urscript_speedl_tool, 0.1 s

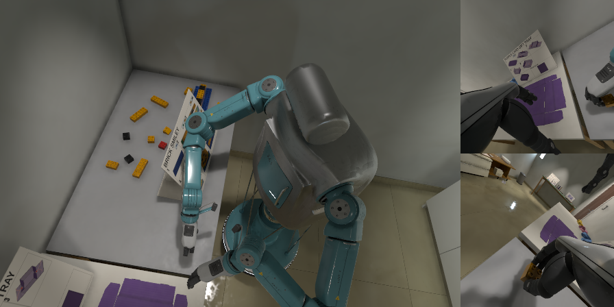R -25 1165 338, 0 100 0, -11 0 -99, 27, tips 15 23 125, 22 64 126, 4 65 125. L 41 989 193, 0 100 0, 93 -1 37, 96, tips 15 12 123, 21 -106 124, 4 -106 125. Base. Camera 1232, 9 83 55, 99 -11 0

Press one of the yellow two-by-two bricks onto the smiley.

speedl(in_tool([-0.055, -0.157, -0.140, -0.07, 0.02, 0.18]), a=5) # right
rq_move(224) # right
set_thumb([0.000, 0.000, 0.000]) # right
set_index([0.000, 0.000, 0.000]) # right
set_middle([0.000, 0.000, 0.000]) # right
speedl(in_tool([0.000, 0.000, 0.000, 0.00, 0.00, 0.00]), a=5) # left
rq_move(0) # left
set_thumb([0.000, 0.000, 0.000]) # left
set_index([0.000, 0.000, 0.000]) # left
set_middle([0.000, 0.000, 0.000]) # left
set_base([0.000, 0.000, 0.00])
